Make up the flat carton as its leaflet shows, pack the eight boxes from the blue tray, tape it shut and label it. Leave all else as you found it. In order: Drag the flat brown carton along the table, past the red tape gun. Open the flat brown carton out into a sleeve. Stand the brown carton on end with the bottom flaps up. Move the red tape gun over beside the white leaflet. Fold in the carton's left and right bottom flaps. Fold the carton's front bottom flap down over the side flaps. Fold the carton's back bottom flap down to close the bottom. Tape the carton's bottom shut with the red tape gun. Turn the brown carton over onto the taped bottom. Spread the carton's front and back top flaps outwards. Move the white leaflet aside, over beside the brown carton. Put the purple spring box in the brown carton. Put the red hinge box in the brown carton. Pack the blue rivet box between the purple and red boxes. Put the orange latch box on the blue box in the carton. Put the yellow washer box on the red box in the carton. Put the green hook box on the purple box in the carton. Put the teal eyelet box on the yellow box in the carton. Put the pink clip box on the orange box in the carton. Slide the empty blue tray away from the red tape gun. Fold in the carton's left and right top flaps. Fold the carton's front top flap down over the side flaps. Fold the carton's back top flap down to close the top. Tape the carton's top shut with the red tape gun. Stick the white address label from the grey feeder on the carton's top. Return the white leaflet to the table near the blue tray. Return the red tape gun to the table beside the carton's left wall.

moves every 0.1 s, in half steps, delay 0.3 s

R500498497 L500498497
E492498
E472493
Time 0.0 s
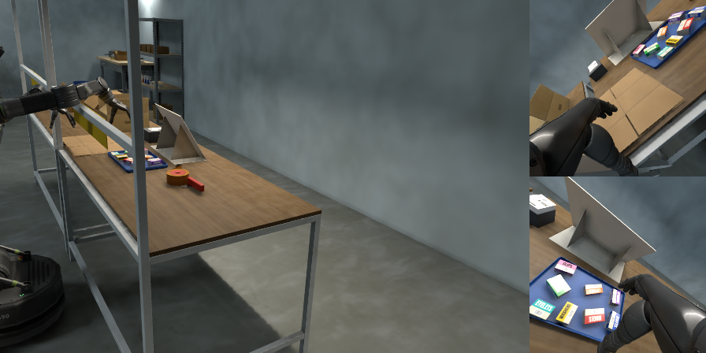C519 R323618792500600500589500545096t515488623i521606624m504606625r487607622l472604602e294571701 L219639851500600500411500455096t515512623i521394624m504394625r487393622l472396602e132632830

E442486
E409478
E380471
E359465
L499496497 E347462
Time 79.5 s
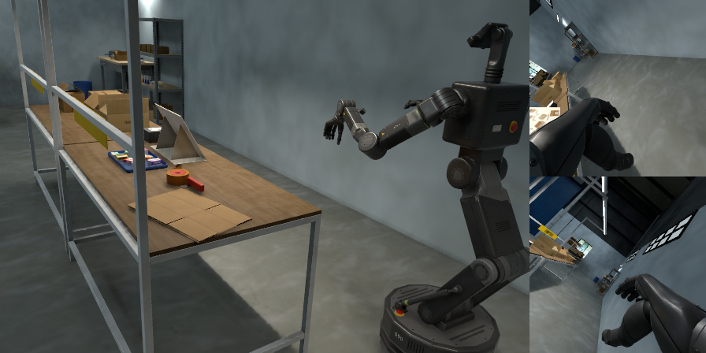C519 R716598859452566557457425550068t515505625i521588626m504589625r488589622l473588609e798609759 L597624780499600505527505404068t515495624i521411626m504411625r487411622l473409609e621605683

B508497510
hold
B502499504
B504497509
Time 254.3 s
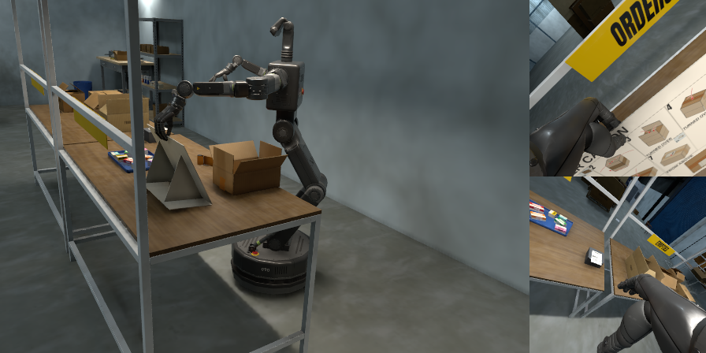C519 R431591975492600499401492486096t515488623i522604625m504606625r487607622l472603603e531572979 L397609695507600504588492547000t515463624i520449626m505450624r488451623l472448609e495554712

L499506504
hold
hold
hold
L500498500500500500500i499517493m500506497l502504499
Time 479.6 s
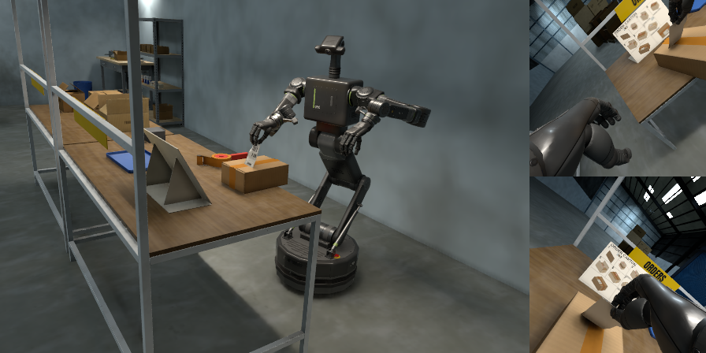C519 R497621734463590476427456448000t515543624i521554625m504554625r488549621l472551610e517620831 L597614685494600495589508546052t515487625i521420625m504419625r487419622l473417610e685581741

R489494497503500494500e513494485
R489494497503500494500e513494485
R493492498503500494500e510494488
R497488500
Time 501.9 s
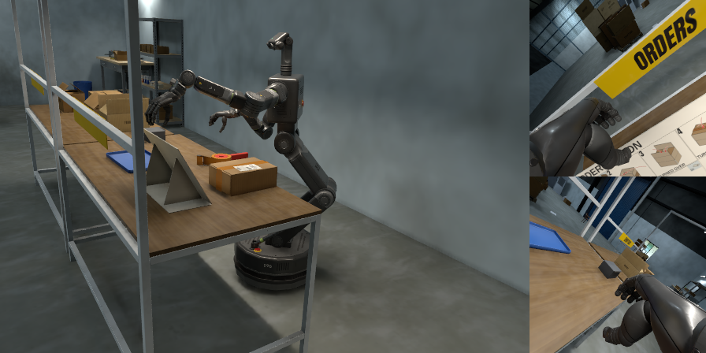C519 R436636879461591517417458536060t515509625i521584625m504585625r487585621l473587609e509647920 L391593694488599493583514555050t515486624i521421626m504421625r487421622l473418609e490574725

hold
hold
hold
hold
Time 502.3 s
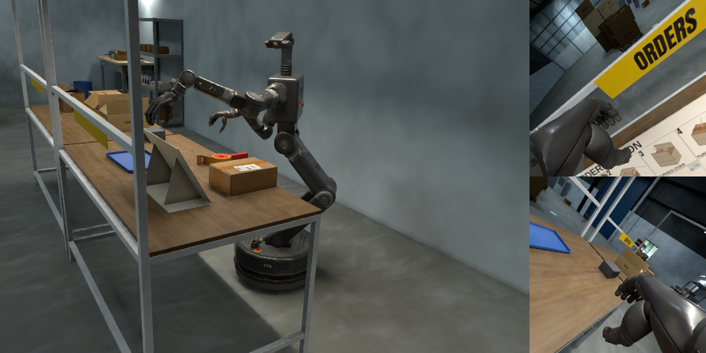C519 R436636880461591517417458536060t515509625i521584625m504585625r487585621l473587609e509647920 L391593694488599493583514555050t515486624i521421626m504421625r487421622l473418609e490574725

hold
R463476502498502511500 L500500503501500499500
R426454501497502524500 L499504504
R405440503496504531500 L496506504503500497500
R408440509495504533500 L496506504
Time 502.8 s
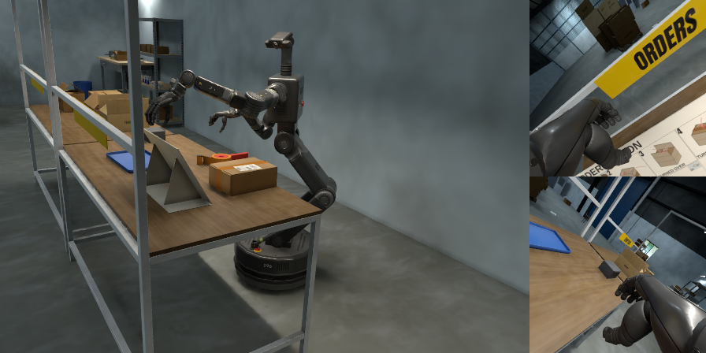C519 R435636879461590517417457536060t515509625i521584625m504585625r487585621l473587609e509647920 L391593694488599493583514555050t515486624i521421626m504421625r487421622l473418609e490574725

R419436518493502534500 L499504504503502497500
R429432528496502537500 L500504506
R442426537498500538500 L500504506503502497500
R451420545499498540500 L499504504
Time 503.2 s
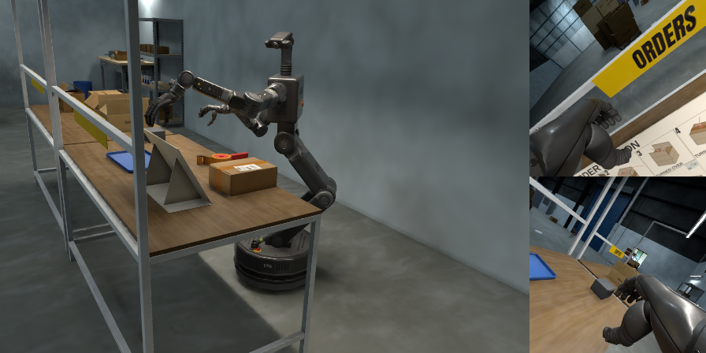C519 R417624880443581516429442540060t515509625i521584625m504585625r487585621l473587609e501643919 L391594695490599494583511555050t515486624i521421626m504421625r487421622l473418609e489574726

R463418547499496540500e484478548 L499504504503500497500
R468418547501496541500e485478549 L499504504501500496500
R473418545502494540500 L499502504
R477418541505492537500 L500502503503500497500
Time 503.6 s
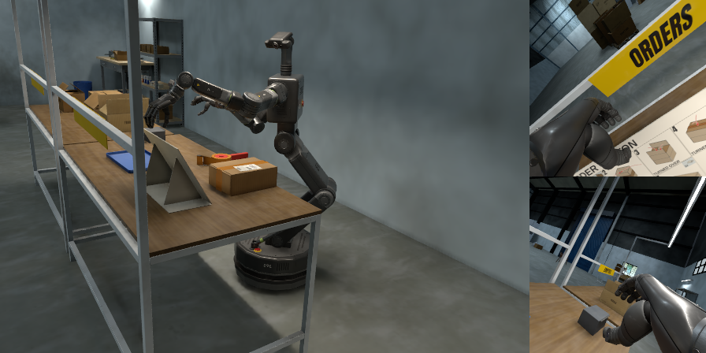C519 R404609887424564514446426541060t515509625i521584625m504585625r487585621l473587609e496638924 L390596695492600496584509554050t515486624i521421626m504421625r487421622l473418609e488575726

R484416539508488536500 L500502503503500497500
R489418539509486538500 L500502503503500497500
R493422537512484535500 L500500503
R497426533514484532500 L501500501501502499500
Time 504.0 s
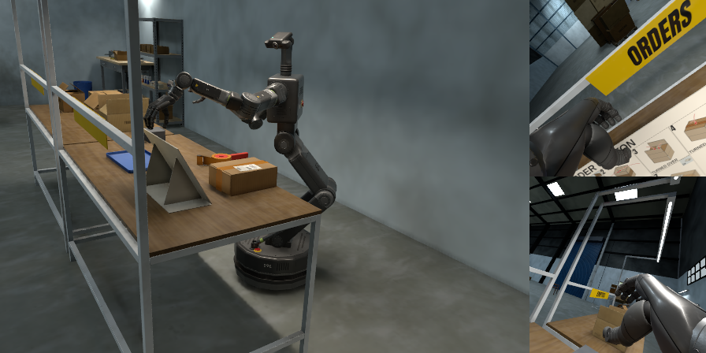C519 R398592896410541512465414537060t515509625i521584625m504585625r487585621l473587609e494634934 L390597696494600498584506554050t515486624i521421626m504421625r487421622l473418609e486576727

R501430528516482530500 L500500500503502497500
R504436525518480527500
R508444524522476523500 L500498503501500496500
R512452522525476520500 L501498501501500496500
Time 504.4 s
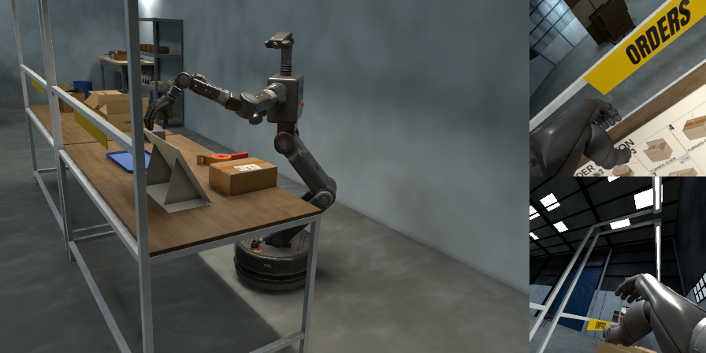C519 R396575902402518504483405526060t515509625i521584625m504585625r487585621l473587609e494629945 L390598696496600499584504553050t515486624i521421626m504421625r487421622l473418609e484576728

R515466519526476513500
R516476518527476509500 L501496501503500497500
R516486518528476501500
R514498521531476496500 L500494500501500496500
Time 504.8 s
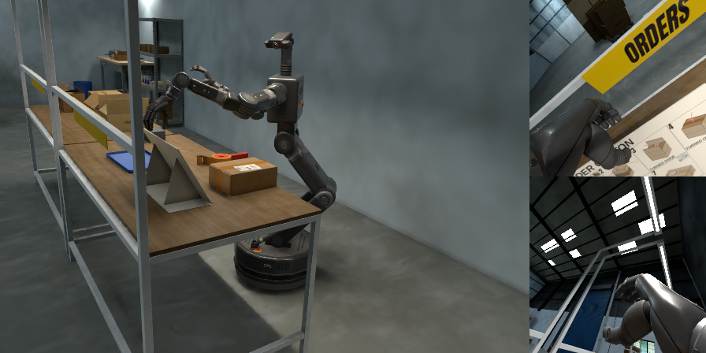C519 R398564906401504490495400508060t515509625i521584625m504585625r487585621l473587609e497623957 L389598696499600501585501553050t515486624i521421626m504421625r487421622l473418609e482576729

R507508525531478490500 L501494499
R502520531530480484500 L501494499501500496500
R499528537529484480500 L504494498
R501534544527488476500 L506490497503500497500
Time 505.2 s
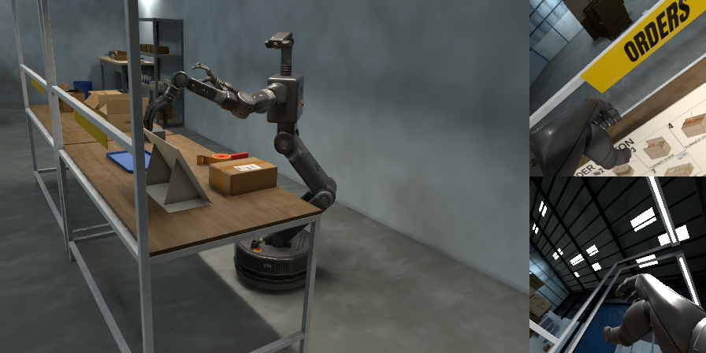C519 R400563908404508475495401487060t515509625i521584625m504585625r487585621l473587609e503615969 L389598695501600502585498553050t515486624i521421626m504421625r487421622l473418609e480576730

R501540550524490473500 L507488495
R503542556524494470500 L506488497501498499500
R506546562521498468500 L506488497500498497500
R510546566518500465500 L504488496
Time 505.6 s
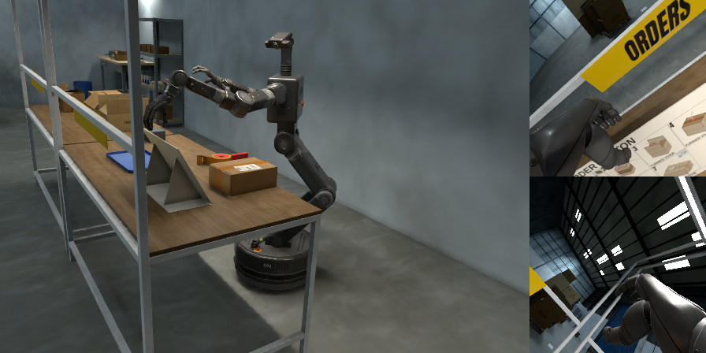C519 R400570915409527468484407467060t515509625i521584625m504585625r487585621l473587609e509603979 L390597695503600503585495553050t515486624i521421626m504421625r487421622l473418609e478576731

R514550572515504462500 L504488496
R517548574514506464500 L507488495
R519548577514508464500 L507488495500498500500
R525548577511510464500 L507490495
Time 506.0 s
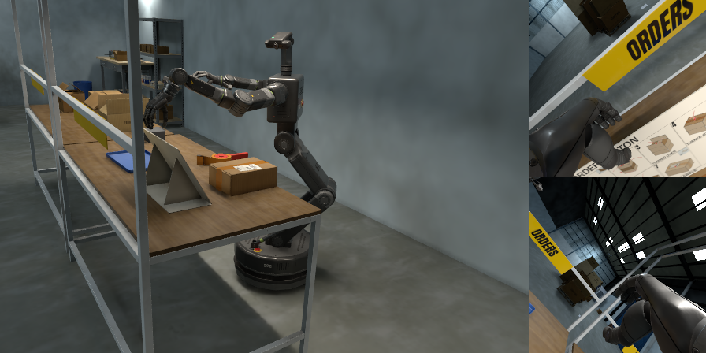C519 R401580928419551472465418454060t515509625i521584625m504585625r487585621l473587609e516585988 L390595694505600504584494554050t515486624i521421626m504421625r487421622l473418609e476574732

R528546579509514463500 L505494494500498497500
R530546581507516463500 L505498494
R534544579505516464500 L503502497
R538542577505516464500e528472501 L503506500
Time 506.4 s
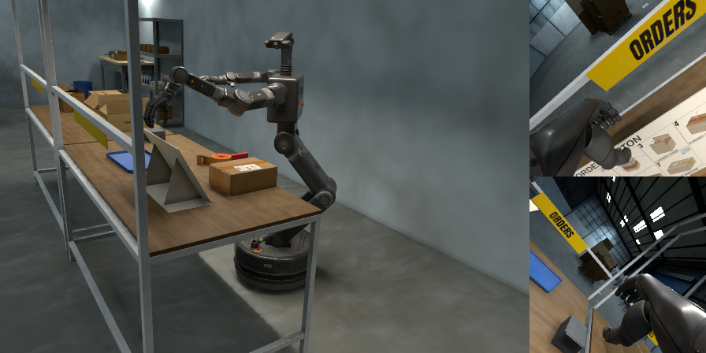C519 R406591943433571481443434451060t515509625i521584625m504585625r487585621l473587609e523569991 L391594692505600504583494555050t515486624i521421626m504421625r487421622l473418609e475574732

R541538577504518466500e529494504 L501506501
R542538579502520464500e526504504 L501506501
R545536573501522466500e527514506 L501508501
R547532570500524467500 L501508501
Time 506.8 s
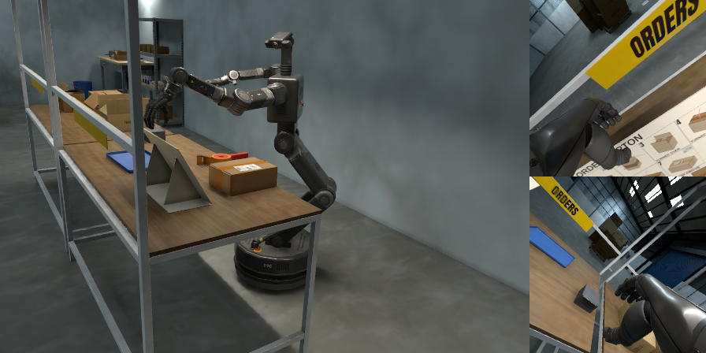C519 R413600958451586491424452456060t515509625i521584625m504585625r487585621l473587609e529560991 L392595691506600504583493555050t515486624i521421626m504421625r487421622l473418609e475574733

R551528565498524469500 L500508500
R554526565497524470500 L500508500
R557526565497526470500 L500508500
R555524561499524472500 L501508501
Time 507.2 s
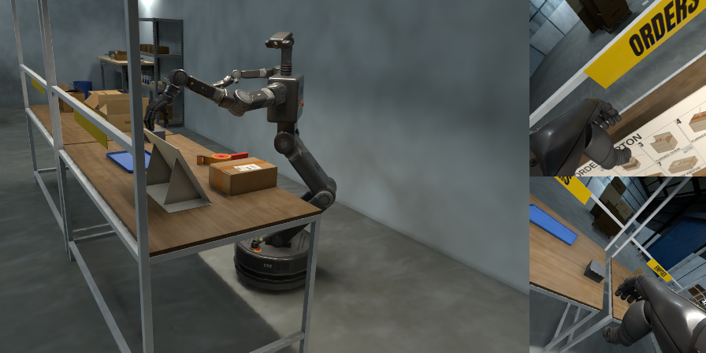C519 R423608973471596497409471470060t515509625i521584625m504585625r487585621l473587609e535562992 L392597691506600504583493555050t515486624i521421626m504421625r487421622l473418609e476574732

R539516541499516480500
L501500501
hold
hold
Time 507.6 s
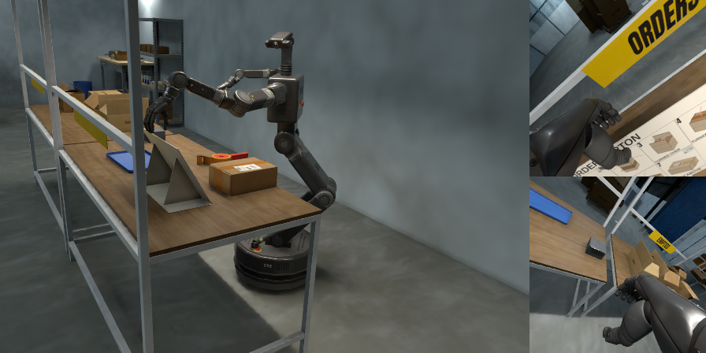C519 R435613985490599499402490486060t515509625i521584625m504585625r487585621l473587609e540564992 L392599691506600504583493555050t515486624i521421626m504421625r487421622l473418609e476575732

hold
L503514503
L506528505
L509538505
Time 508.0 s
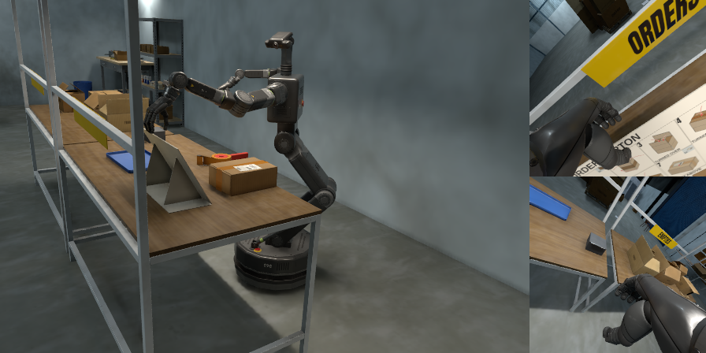C519 R436614986492600499401491487060t515509625i521584625m504585625r487585621l473587609e541564992 L392599691506600504583493555050t515486624i521421626m504421625r487421622l473418609e476575732

L510538507
L510538507
L507534507
L504522504
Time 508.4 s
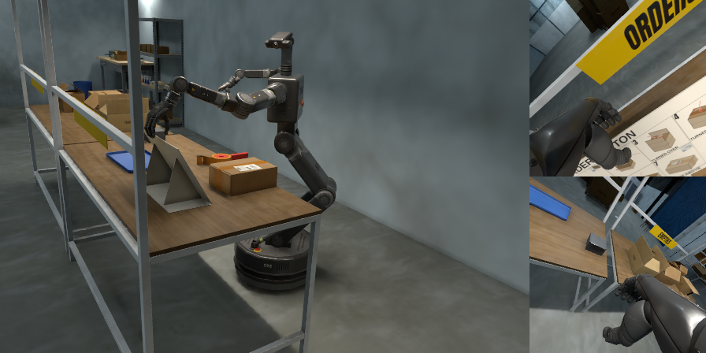C519 R436613986491600499401491487060t515509625i521584625m504585625r487585621l473587609e541564992 L393605692506600504583493555050t515486624i521421626m504421625r487421622l473418609e479577730

hold
hold
L500496503
hold
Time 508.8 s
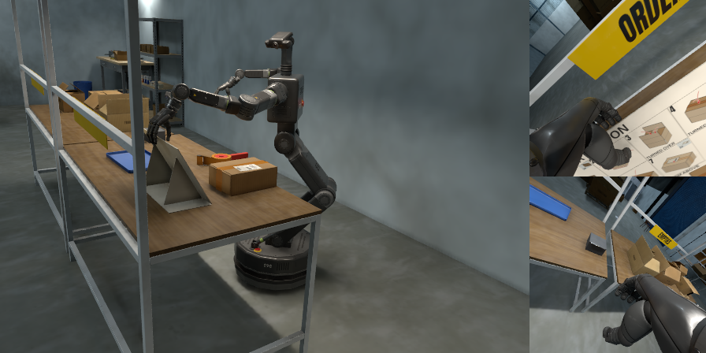C519 R436613986491600499401491487060t515509625i521584625m504585625r487585621l473587609e541564992 L394611693506600504583493555050t515486624i521421626m504421625r487421622l473418609e484578728

Lt500494500i500506500m500505500r500505500l500506500
hold
Li500506500m500505500r500505500l500506500
Lt500496500i500507500m500505500r500505500l500506500
Lt500496500i500507500m500505500r500505500l500506500
Lt500496500i500507500m500505500r500505500l500505500
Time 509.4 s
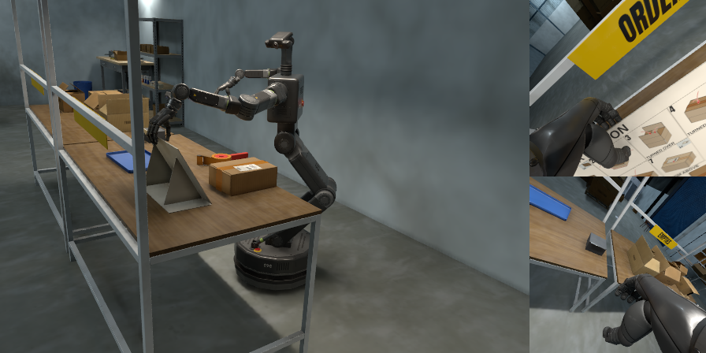C519 R436613986491600499401491487060t515509625i521584625m504585625r487585621l473587609e541564992 L394611693506600504583493555043t515482624i521425626m504424625r487424622l473423609e484578728

Lt500496500i500507500m500505500r500505500l500505500
Lt500496500i500507500m500505500r500505500l500505500
Lt500496500i500507500m500505500r500505500l500505500
Lt500495500i500507500m500505500r500505500l500504500
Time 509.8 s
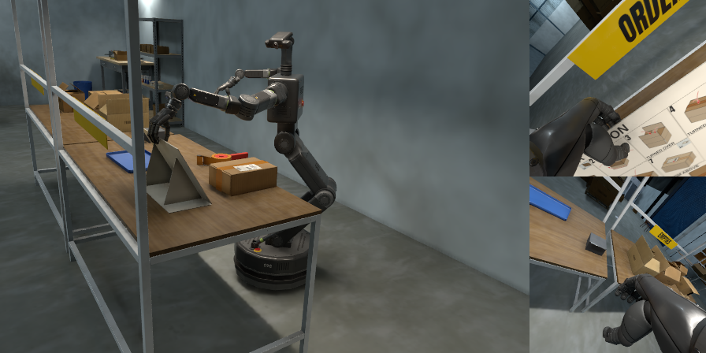C519 R436613986491600499401491487060t515509625i521584625m504585625r487585621l473587609e541564992 L394611693506600504583493555031t515478624i521433626m504430625r487430622l473430609e484578728

Lt500495500i500507499m500505500r500505500l500504500
Lt500495500i500507499m500505500r500505500l500504500
Lt500495500i500502500m500506500r500505500l500504500
Lt500495500m500506500r500506500l500504500
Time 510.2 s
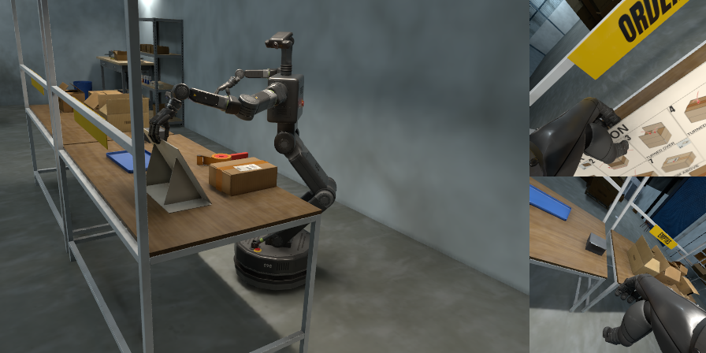C519 R436613986491600499401491487060t515509625i521584625m504585625r487585621l473587609e541564992 L394611693506600504583493555019t515473624i521442626m504436626r487436622l473436609e484578728

Lt500495500i500499500m500506500r500506500l500504500
Lt500495500m500506500r500506500l500499500
Lt500495500r500505500
Lt500494498i500504499m500501499r500502499l500501500
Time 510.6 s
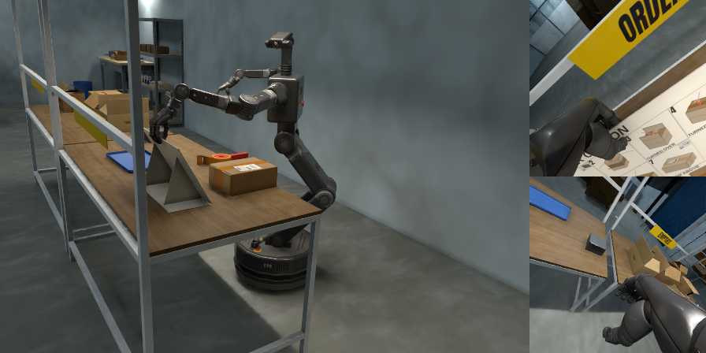C519 R436613986491600499401491487060t515509625i521584625m504585625r487585621l473587609e541564992 L394611693506600504583493555008t515467624i521446626m504443626r487442622l473440609e484578728

Lt501484494i499510496m500503497r501504498l500501500
Lt503475489i499515494m501506496r501506497
Lt503474488m501507496r501505498l500502500
Lt503474488i498514494m501508496
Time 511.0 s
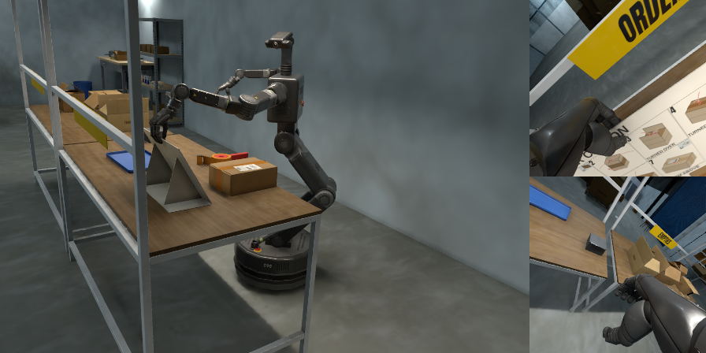C519 R436613986491600499401491487060t515509625i521584625m504585625r487585621l473587609e541564992 L394611693506600504583493555002t515464625i521446626m504447626r487447623l473440609e484578728

Lr501505498
Ll501502499
Li500515494l501503499
hold
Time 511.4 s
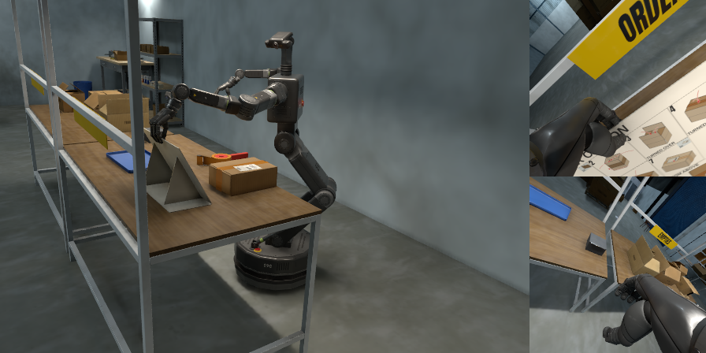C519 R436613986491600499401491487060t515509625i521584625m504585625r487585621l473587609e541564992 L394611693506600504583493555000t516461624i522448625m505448625r487447622l472441609e484578728

Ll501501500
L509492508
L528482520m500506497l500501500
L545474530
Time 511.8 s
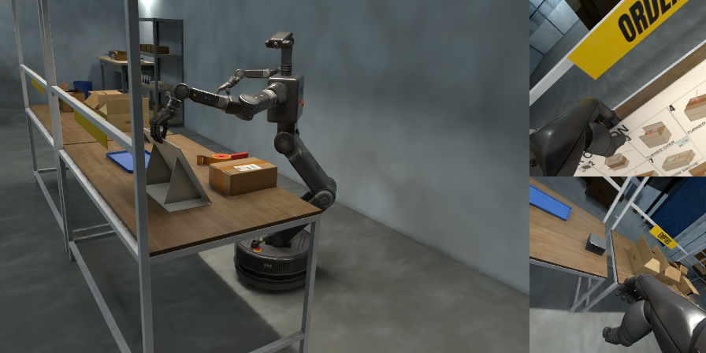C519 R436613986491600499401491487060t515509625i521584625m504585625r487585621l473587609e541564992 L394611693506600504583492555000t516462624i524449625m505448625r488448622l473442609e484578728

L553472534
L554472535
L553474537
L543466530i494515493
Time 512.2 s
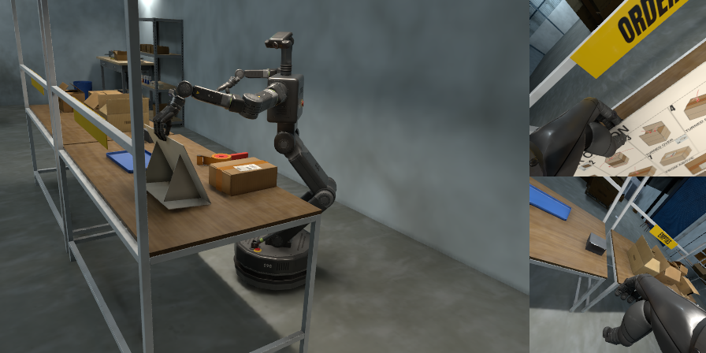C519 R436614986492600499401491487060t515509625i521584625m504585625r487585621l473587609e541564992 L398608696506600504583493555000t516462624i526449625m505449625r488448622l473443609e490575725

L526450518
R500500503 L512434508
L504428504
L500428503
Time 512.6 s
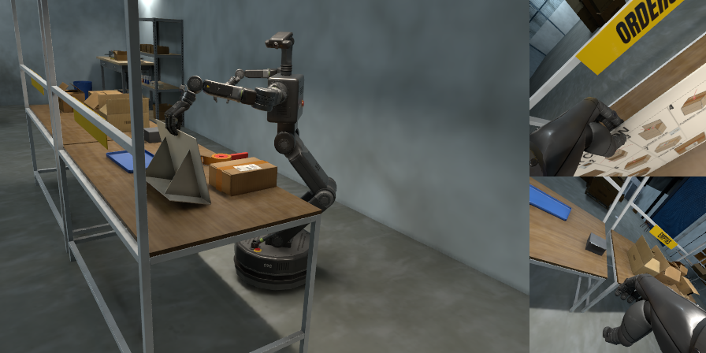C519 R436613986491600499401491487060t515509625i521584625m504585625r487585621l473587609e541564992 L409603703506600503583493555000t516462624i524449625m505449625r488449622l473443609e503566722

L499430501
L499444501
L500470503
hold
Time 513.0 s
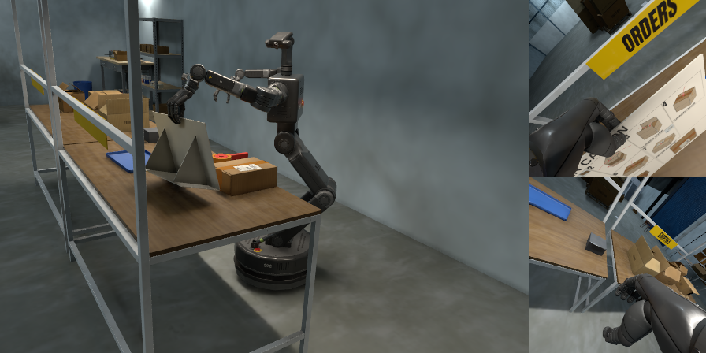C519 R436613986491600499401491487060t515509625i521584625m504585625r487585621l473587609e541564992 L410591703506600504583493555000t515461624i519448625m504449624r488451621l473443609e501568722

hold
hold
Lt504475489m500504498r500501500
L498496509
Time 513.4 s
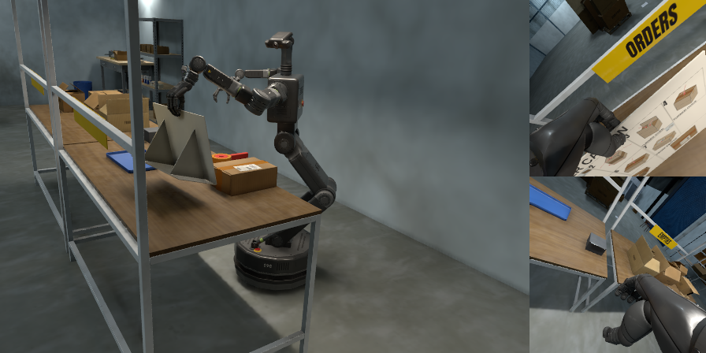C519 R436613986491600499401491487060t515509625i521584625m504585625r487585621l473587609e541564992 L410584703506600504583493555000t515461624i519448625m504449624r488451621l473443609e496571723

L481496536
L464496567500502500500
L451496587500504500500e444524520
L449496589500504500500e439522526
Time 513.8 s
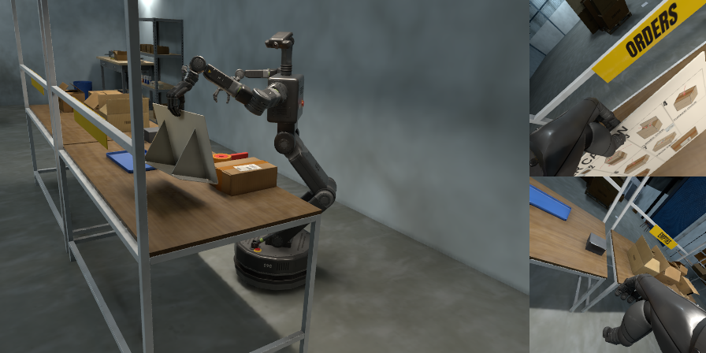C519 R436613986491600499401491487060t515509625i521584625m504585625r487585621l473587609e541564992 L410584704506600504583493555000t515461624i519448625m504449624r488450621l473443609e496571723

L451496590500504500500e435520530
L452498589500504500500e438518533
L452496589500504500500
L453496587500504500500
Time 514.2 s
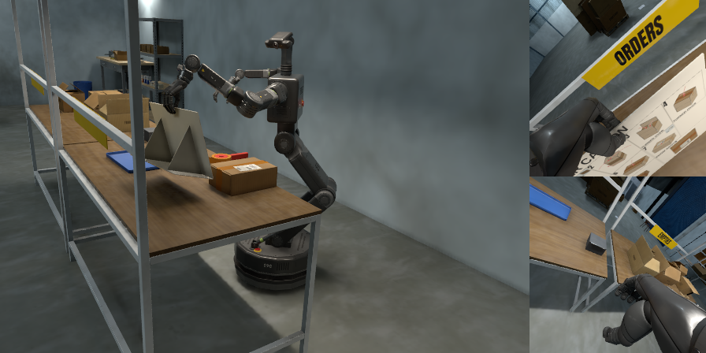C519 R436613986491600499401491487060t515509625i521584625m504585625r487585621l473587609e541564992 L401584718506600504584493553000t515461624i519448626m504449624r488450621l473443609e486575727

L453496587
L453496587500504500500i500517492
L452496586
L453496587500504500500
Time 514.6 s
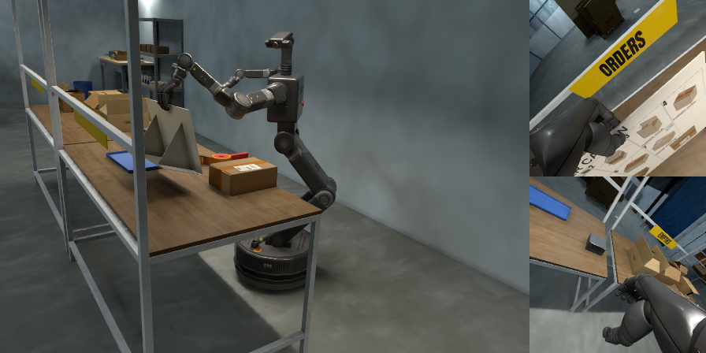C519 R436613986491600499401491487060t515509625i521584625m504585625r487585621l473587609e541564992 L392584736506600504586493551000t515461624i519448626m504449624r488450621l473443609e473578734

L453496587
L453496587499504501500
L455496586
L455496586500504500500
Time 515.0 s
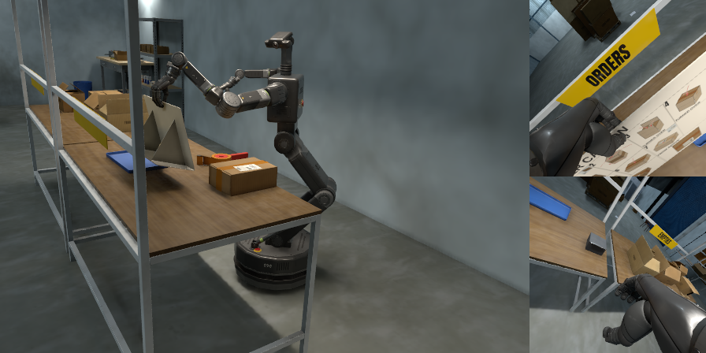C519 R436614986492600499401491487060t515509625i521584625m504585625r487585621l473587609e541564992 L382584754506600504587493549000t516461624i521449625m504449625r488450622l473443609e461579744

L455496586500504500500
L453496587
L453496587501504501500
L456496587501504501500
